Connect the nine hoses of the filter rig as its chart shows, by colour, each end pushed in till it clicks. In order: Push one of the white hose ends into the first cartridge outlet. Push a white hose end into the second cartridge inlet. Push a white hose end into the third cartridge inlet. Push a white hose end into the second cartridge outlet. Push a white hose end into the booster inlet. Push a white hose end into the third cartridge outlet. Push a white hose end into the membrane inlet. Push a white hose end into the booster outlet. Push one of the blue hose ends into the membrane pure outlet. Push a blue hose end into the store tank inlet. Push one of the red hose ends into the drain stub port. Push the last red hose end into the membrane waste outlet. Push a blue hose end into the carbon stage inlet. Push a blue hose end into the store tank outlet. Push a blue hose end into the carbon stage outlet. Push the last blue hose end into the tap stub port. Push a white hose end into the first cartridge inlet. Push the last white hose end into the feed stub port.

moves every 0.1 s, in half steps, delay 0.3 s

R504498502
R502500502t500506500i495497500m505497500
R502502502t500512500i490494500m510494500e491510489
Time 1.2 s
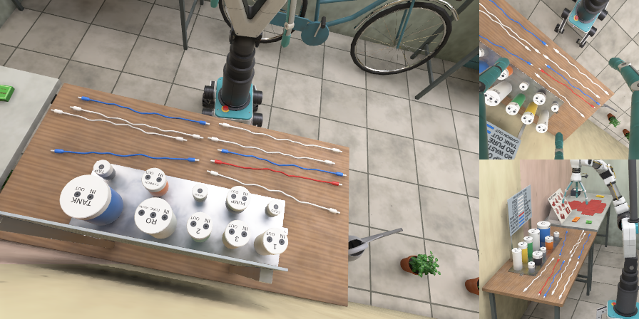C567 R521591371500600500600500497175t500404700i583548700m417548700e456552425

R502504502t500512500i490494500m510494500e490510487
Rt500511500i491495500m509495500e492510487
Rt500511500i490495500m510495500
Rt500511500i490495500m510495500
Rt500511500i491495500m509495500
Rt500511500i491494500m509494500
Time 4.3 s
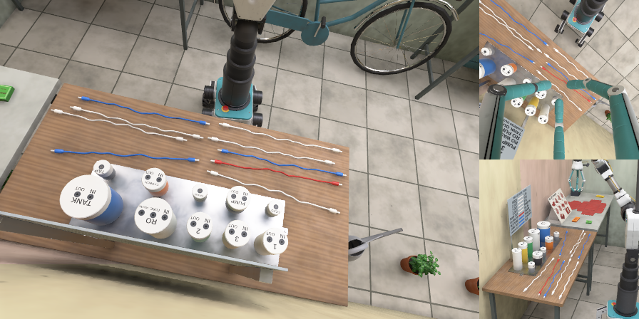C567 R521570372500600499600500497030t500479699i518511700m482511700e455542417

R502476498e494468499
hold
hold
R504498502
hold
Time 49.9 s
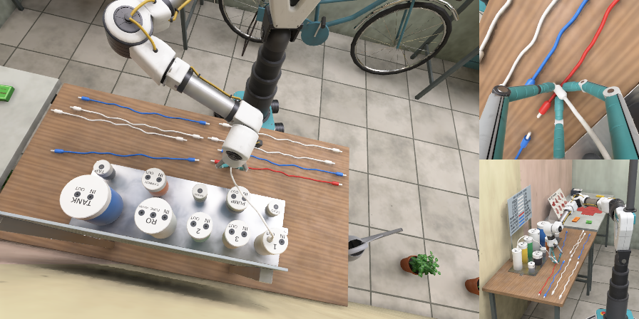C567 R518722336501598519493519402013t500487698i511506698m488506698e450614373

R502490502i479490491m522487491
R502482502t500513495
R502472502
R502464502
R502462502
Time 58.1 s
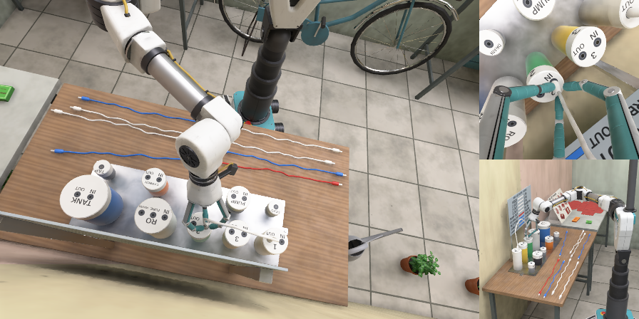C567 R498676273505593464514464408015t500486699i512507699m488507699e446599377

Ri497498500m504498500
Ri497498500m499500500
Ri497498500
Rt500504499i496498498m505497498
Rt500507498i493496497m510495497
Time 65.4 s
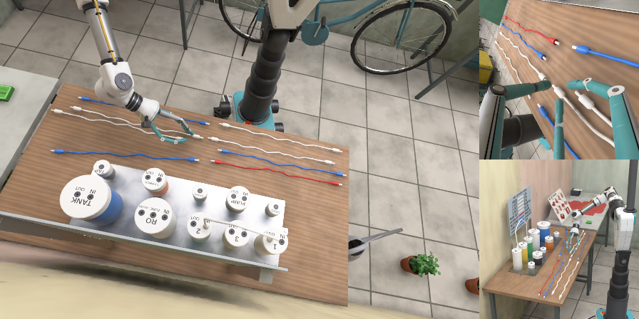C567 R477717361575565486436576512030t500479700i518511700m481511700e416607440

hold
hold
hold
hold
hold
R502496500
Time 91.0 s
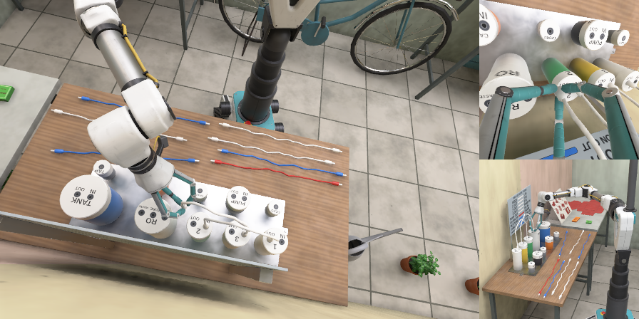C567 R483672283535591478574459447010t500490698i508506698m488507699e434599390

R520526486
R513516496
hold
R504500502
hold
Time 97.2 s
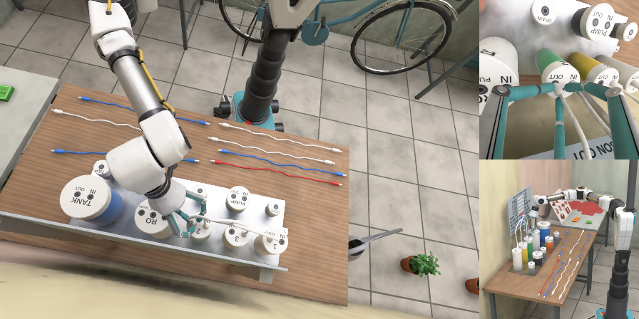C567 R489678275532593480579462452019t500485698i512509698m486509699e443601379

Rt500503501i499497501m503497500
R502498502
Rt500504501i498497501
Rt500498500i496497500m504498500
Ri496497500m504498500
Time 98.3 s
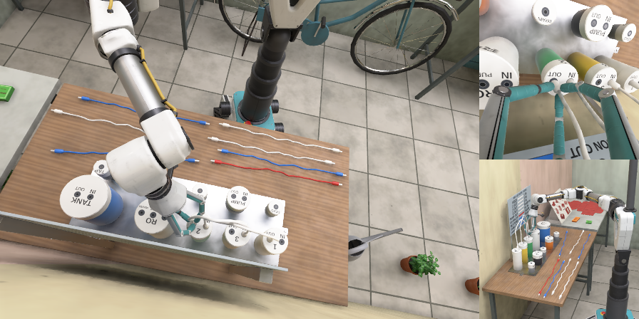C567 R489676275531593481580464452010t500484700i508504700m492505700e445599378

R500506504t500508498i490494496m510494496
R498514504t500509497i488494495m511493495
R495520505t500510497i487493495m513493495
R495524505t500506498i491494496m509494496
R495528505t500505499i492494497m508494497
R495532505
R495534505
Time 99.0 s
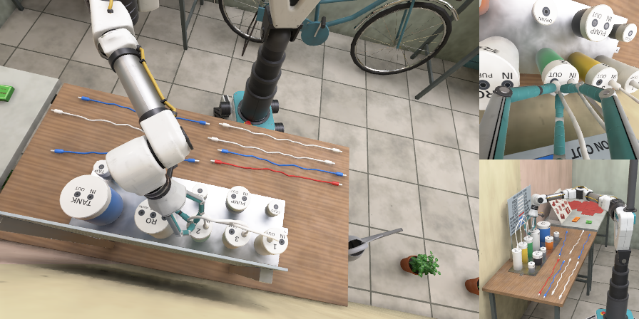C567 R489677275531593480580463452007t500488698i507505699m492506699e444599378

R495534505
hold
hold
hold
R500508504
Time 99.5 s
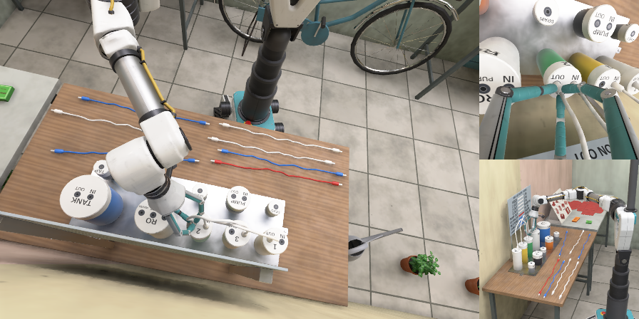C567 R488679275531593480579463452008t500490698i508507699m492508698e444601379

R502492502
R504490502t500500499i495495498m504494499
Rt500494501i504500500m496499500
Rt500491501i509504500m491503500
Rt500491501i510505500m490504500
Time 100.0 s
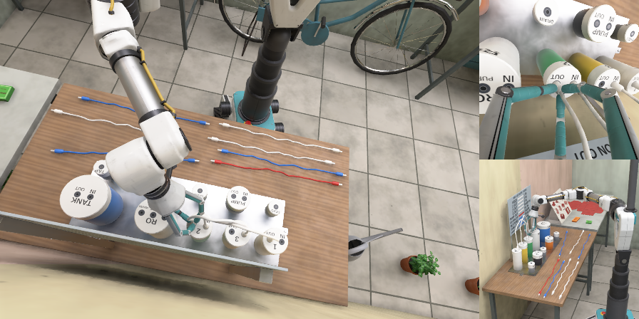C567 R488678275531593480579463452008t500490698i508506699m492507699e444601378

Rt500495501
Ri503501500
hold
hold
hold
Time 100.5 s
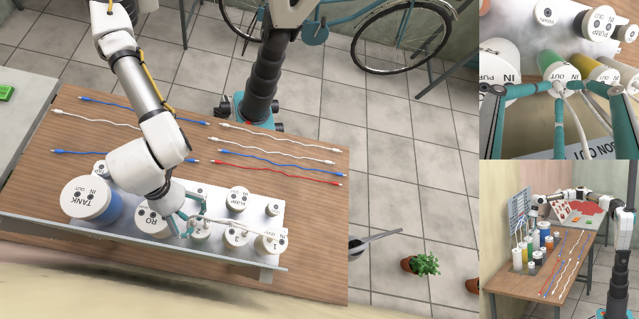C567 R488678275531593481580464452029t500479700i518511699m482510699e444600378

R502496502
hold
R502494502
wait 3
R493486509t500499499i500501500
R482476514
R471462523t500499500
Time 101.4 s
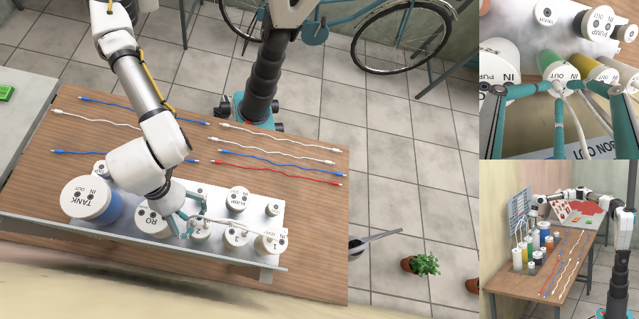C567 R488678275531593481580464452029t500479700i518510699m482510699e444600379

R464454528500502502500
R459452537503512504500e472480531
R456454545507524509500
R457466553511534511500
R463482558512540514500
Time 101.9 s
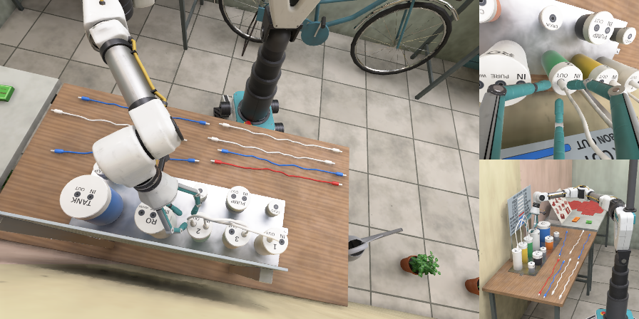C567 R483672278530593480579464451030t500478700i518511699m482510699e441599382

R471496559514544516500
R477506558514544516500
R481510554516544514500
R482512550517544512500
R484516548517546510500
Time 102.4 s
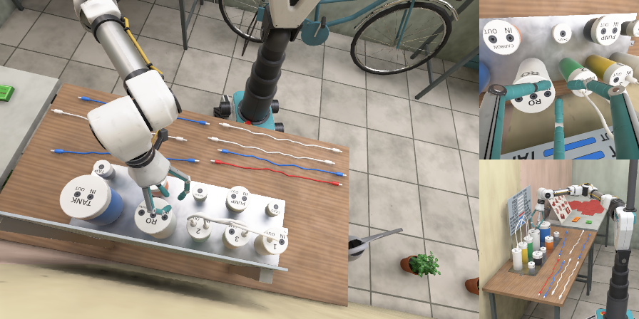C567 R474668288517597482567475430030t500478700i518511699m482510699e435595390

R486518545517546510500e502494498
R486520545519546510500e502496498
R489518543519544508500e505496495
R489518541521544507500
R489520541522544505500
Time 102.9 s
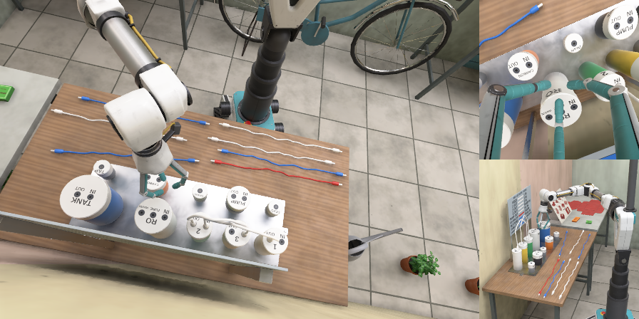C567 R470672299505599489543488410030t500478700i518511699m482510699e433595393

R487520539520546504500
R487520539520546504500
R487520539520546502500
R487520537520544500500
R487520537520544498500
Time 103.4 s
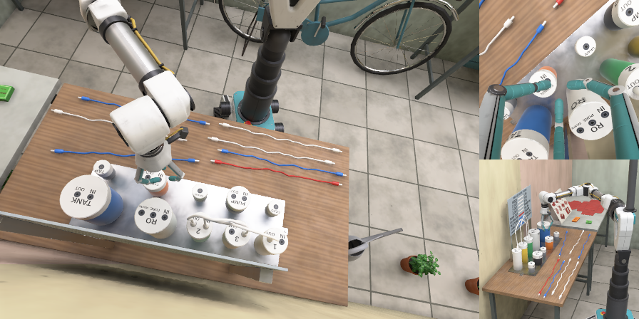C567 R466676307500600503512503401030t500478700i518511699m482510699e434595391

R485518536521544496500
R485518538521546496500
R485520538521546495500e498508500
R485520538519546494500e495506505
R485520538519546492500
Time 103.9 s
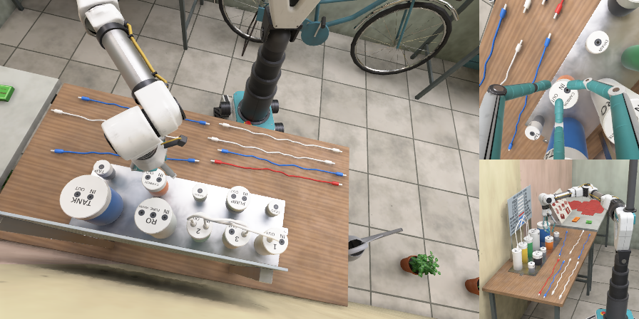C567 R464681315503598517481517403030t500478700i518511699m482510699e434596391

R485520538517544492500
R485520538517544490500
R485520540517544490500
R485520540518546488500
R487522543516546486500
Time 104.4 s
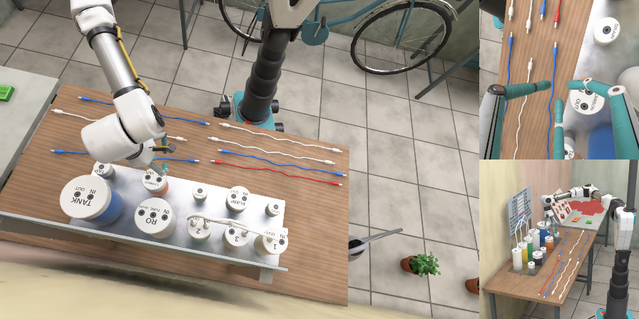C567 R461685323514595527455530416030t500478700i518511699m482510699e432598393

R485524542514546486500
R487526543514544486500
R489526543512544483500
R489530543512546483500
R491532543510546483500
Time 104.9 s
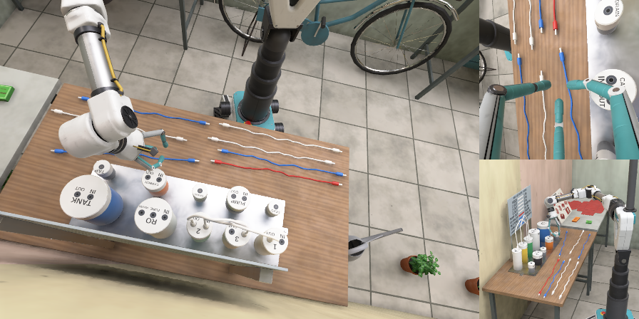C567 R459690332533589530433545441030t500478700i518511699m482510699e429601399

R490532545508546483500
R490534547506546481500
R490534549506546481500
R492536549504546480500
R494538552504544480500
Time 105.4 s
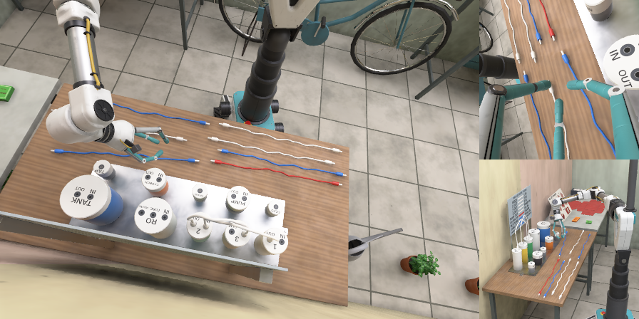C567 R458696339551583524425556465030t500478700i518511699m482510699e423605409

R493542554502546480500
R495546556502546480500
R499550556500544480500
R510552554498540482500
R520556549498534486500
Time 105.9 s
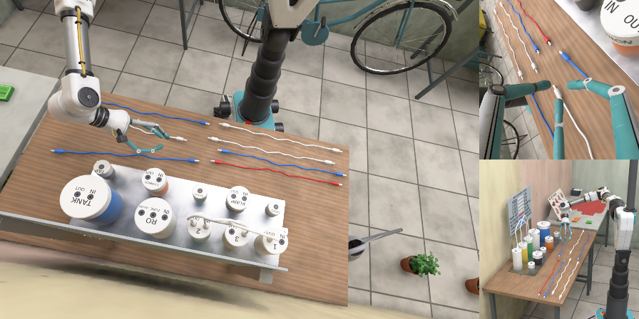C567 R457703347567574508427567491030t500478700i518511699m482510699e418607424

R528552538499522492500
R529542528500512496500
R522526515
hold
R507502505
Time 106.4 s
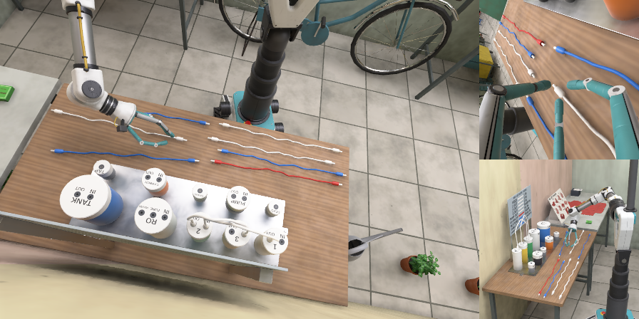C567 R460715356575565488436576510030t500478700i518511699m482510699e416607434

hold
hold
hold
R515498506498500500500
R531500512
R540506517498502500500e501504510
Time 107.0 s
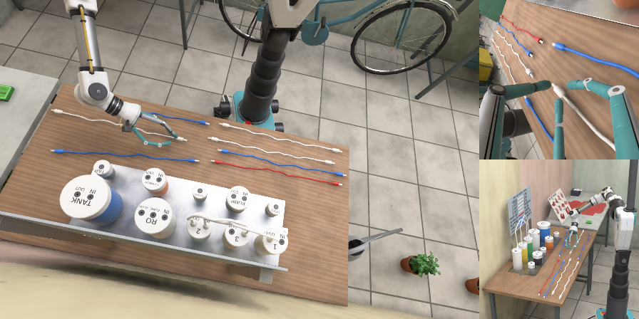C567 R462718358575565488436576511030t500478700i518511699m482510699e417608434

R542510517e501506504
R533518514e501508494
R521524509
R511524505
R503522504t500503500i498498500m502499500
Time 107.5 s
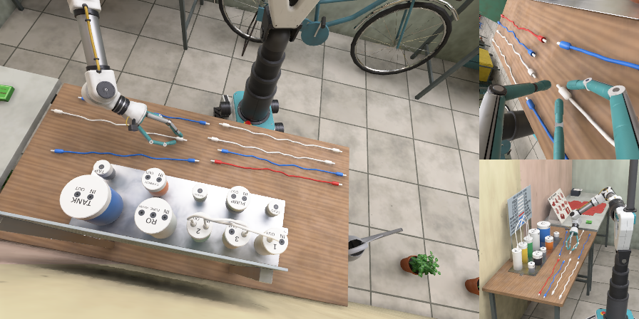C567 R467719359575565487436576511030t500478700i518511699m482510699e416608436

R500516504t500505500i496497500m503498500
R498512504t500505500m503498500
R500508504t500504499i495498499m505498499
Rt500509497i489496497m512495497
Rt500500501i500503501m501503501
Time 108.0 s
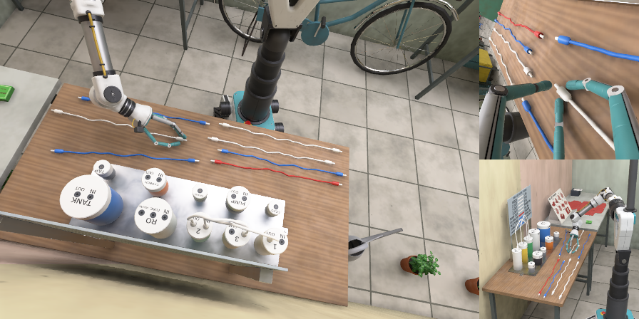C567 R470724360575565486436576511025t500481700i517509699m483509699e417609432

R502500502t500500501
Rt500500501i498502500m502502500
Rt500508497i490497497m510497497
Rt500513495i483493494m517493494
R502498502t500512495i483493494m518493494
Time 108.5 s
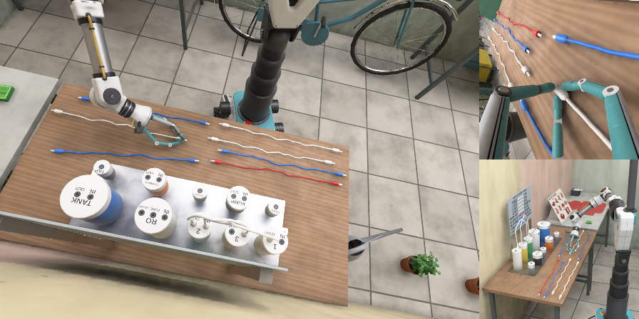C567 R469725360575564486436576511014t500485700i512504698m488504698e417609431

R502494502
R501490504i483494494
R502482502t500509497i483494493m517494493
R502472502t500507498i482493493m518494493
R502464502t500506498
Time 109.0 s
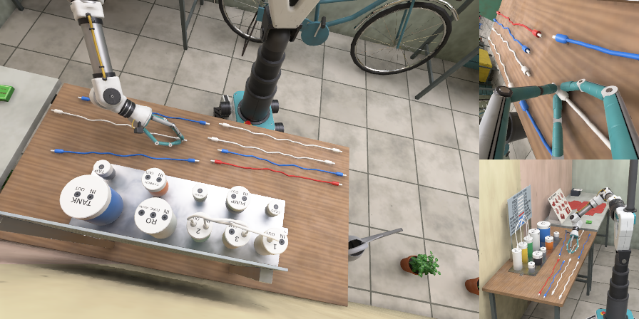C567 R469725360575565486436576511009t500490697i511503698m489503698e417609431

R502460502m518493492
R502468502t500505498i481493492
Ri481494492
Rm519494492
Rt500505499
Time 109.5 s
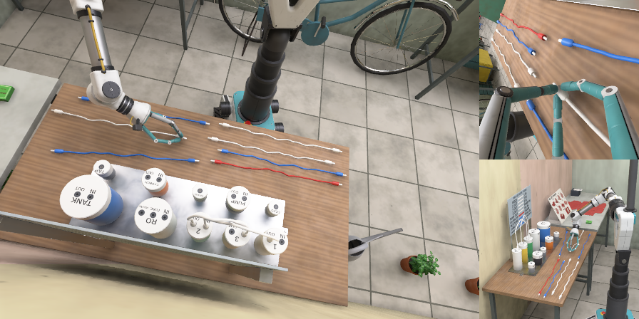C567 R469720360575565486436576511008t500491697i511503698m489503698e416608436

hold
hold
Rm519495492
Ri480495492
hold
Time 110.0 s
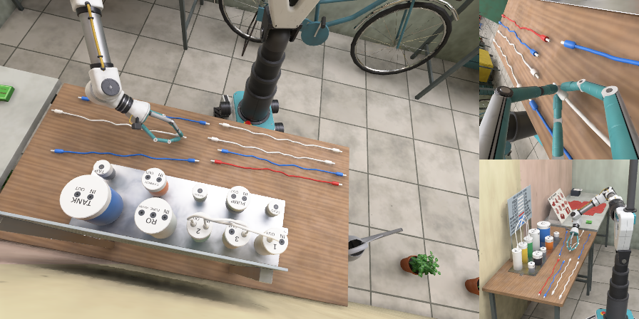C567 R469718360575565486436576511008t500491697i511503698m489503698e416608437

Rm520495492
hold
Rt500504499
hold
hold
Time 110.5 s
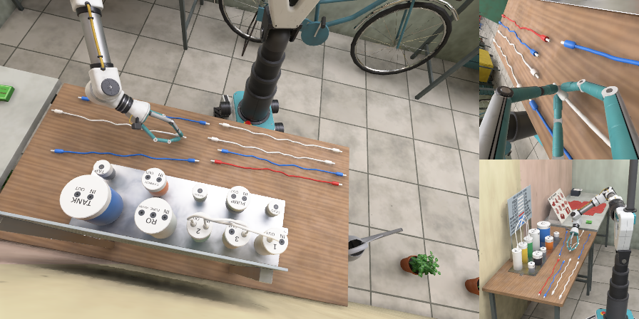C567 R469718360575565486436576511008t500491697i510504698m489504698e416608437

R510474501500498502500m521495492
R522452499501496506500i479495492
R555440493502490514500
R589444485503486523500i480495492
R618454478502480531500t500503499i480496492m520496492
R632462474502476536500
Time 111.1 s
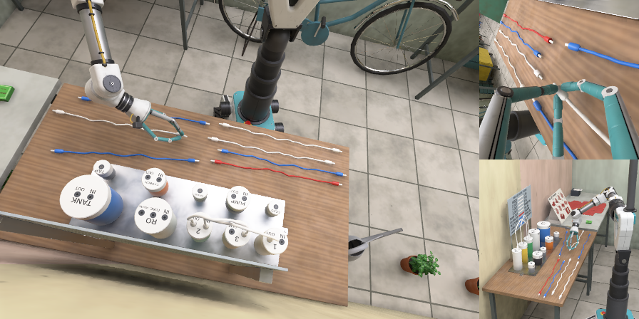C567 R470716360575565487436576511008t500491697i511504698m489504698e416607439

R636466474501474538500m521496492
R636470474499474540500i479495491m521495491
R630474476499474540500e525508382
R626476477497474540500i479495492
R622478477495474542500m521496492
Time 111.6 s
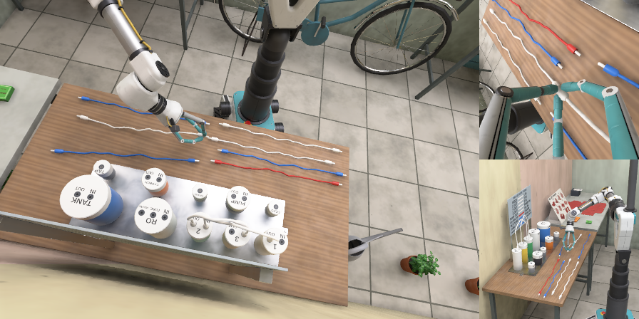C567 R491708357561579499421561502008t500491697i510504698m489504698e417607433

R620480478493474541500i479496492
R617480480493474541500
R615480480491474539500e595494348
R613480480491474539500e613488349
R614480478489474539500e624480356
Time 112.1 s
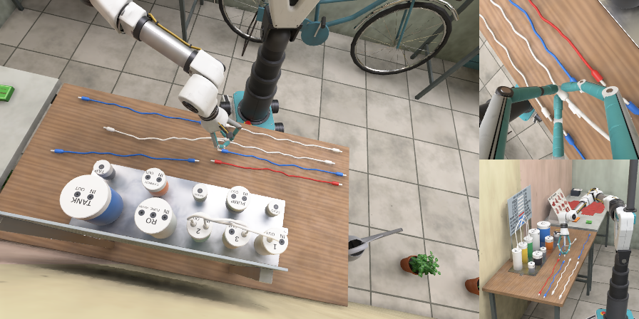C567 R516704351532594507407533483008t500492697i510504698m489504698e425608406

R612480473487474539500
R611478469487472539500t500502500
R605474463485472538500
R598470454483472538500
R578464439481474538500m522496491
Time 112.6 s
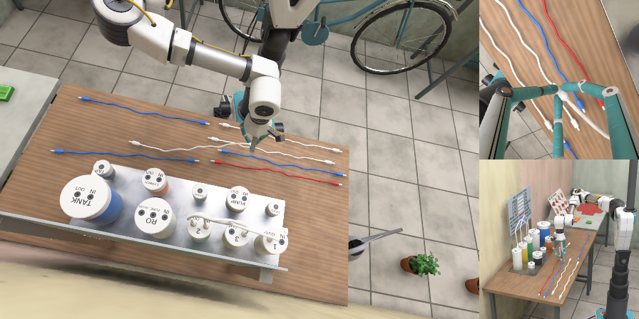C567 R537701346504600504407505464008t500492697i510505698m489504698e448606375

R551460426481474536500e625462451
R515456413479474536500
R481456407479474536500
R457458404478474534500
R445464405478476532500
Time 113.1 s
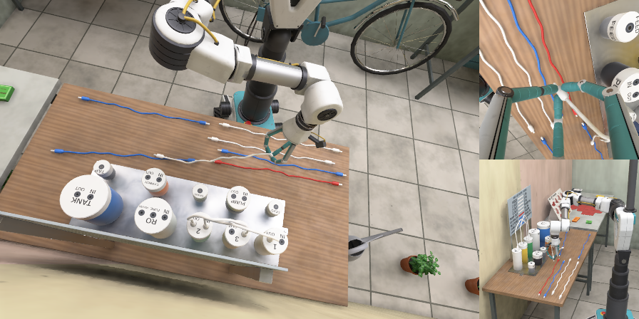C567 R552695333477597491418476448008t500491698i510505698m489504698e479600356

R441474410478478528500e504482500
R442486416481480524500e498488502
R445500427483484520500i479495491
R449512437488488515500
R457524452491492509500
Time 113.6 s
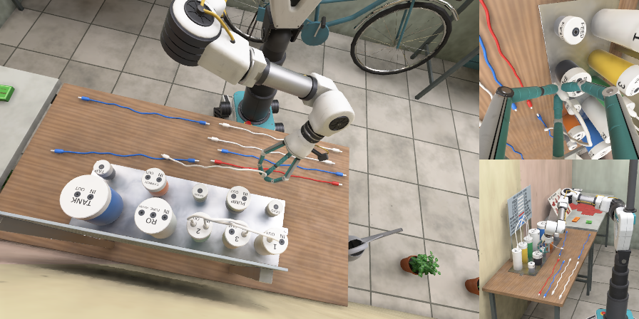C567 R541688312460587472435452441008t500491698i510505698m489504698e487594354

R466530466
R474532479
R482528486
R491518493
R496508498
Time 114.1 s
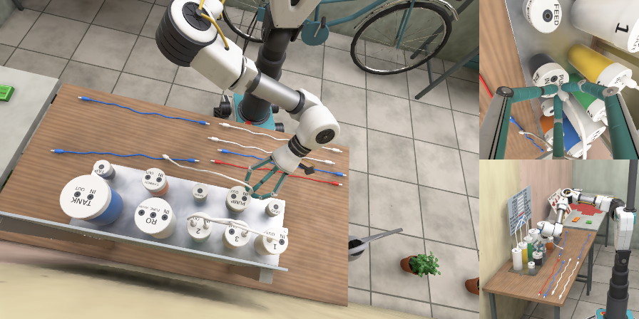C567 R532691300455582464444443440008t500491698i510505698m489504698e485595355

hold
hold
hold
hold
hold
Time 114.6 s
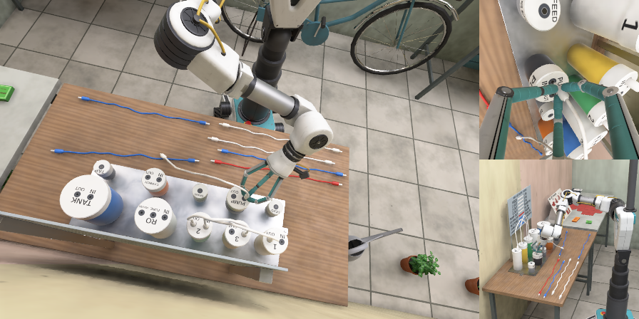C567 R530694298455582463444443441008t500491698i510505698m489504698e484598355

hold
R500500504
R497504506
R497506506
R499508506
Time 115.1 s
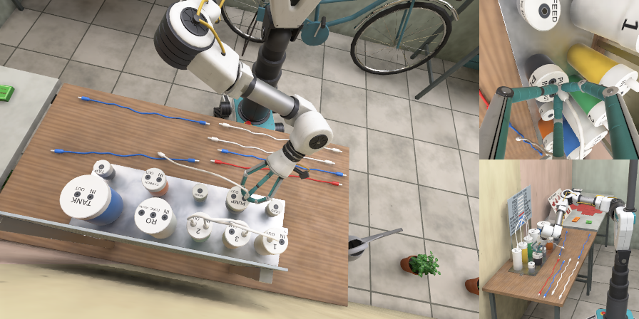C567 R530694298455582463444443441008t500491698i510505698m489504698e484598355

R501508504
R502506502
R502506502
R502504502
R502504502
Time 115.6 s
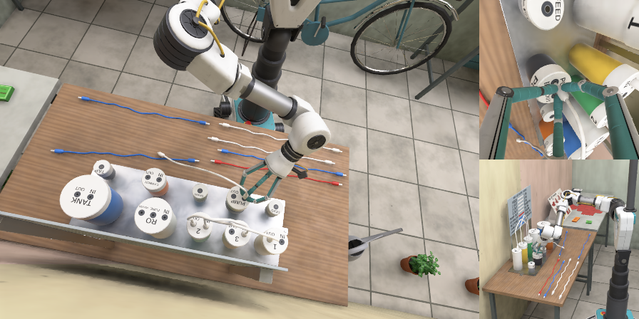C567 R529696299455582463444443441008t500491698i510505698m489504698e483599355

hold
Rm522497491
hold
hold
hold
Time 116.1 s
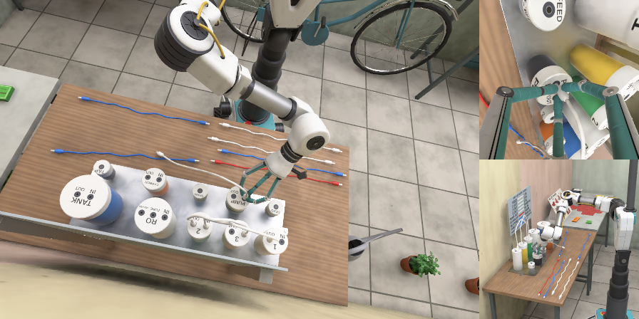C567 R529697299455582463444443441008t500492698i510505698m489504698e483600355

R502502502t500503499i475493489m525495489e504496499
R502506502t500504499i474492489m527494489e504498499
R502510502i475493489m526495489
R500514504i476493490
R500514502
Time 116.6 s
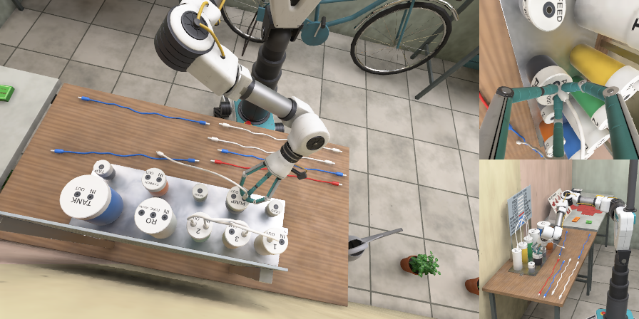C567 R529697299455582463444443441008t500492697i510505697m489504698e484599355

R500514502
Rm526495489
hold
R498500502502500500500
R498496500t500502500i481494493m519495493
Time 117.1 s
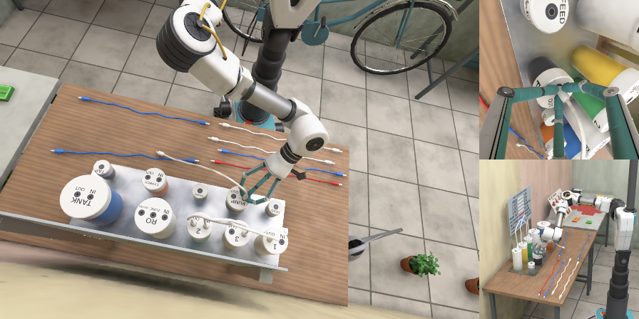C567 R529699299455581463444442441008t500493697i510506697m489505698e484600354

R498494500t500501500i494498498m507498498
Rt500499500i501500500m500501500
Ri501501500m499501500
Rt500498500i501501500m499501500
Rt500497500i501501500m499501500
